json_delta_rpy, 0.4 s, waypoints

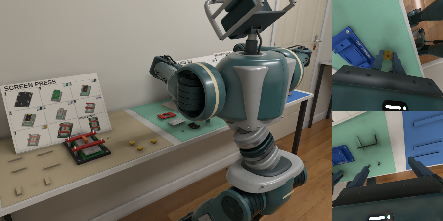R 417 -418 139, -1 1 -100, 0 -100 -1, 110. L 359 -141 27, 0 0 -100, -76 65 0, 24. Base. Camera -516 714 564, 77 -52 -37, -57 -82 -2

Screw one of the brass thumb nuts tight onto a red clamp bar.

{"right": {"position": {"x": -0.1, "y": 0.0, "z": 0.1}}, "left": {"position": {"x": 3.7, "y": 21.9, "z": 69.3}, "rotation": {"roll": 0.0, "pitch": 0.0, "yaw": 3.5}, "grip": 0.00}, "base": {"forward": 0.0, "left": -0.2, "turn_left": 0.0}}
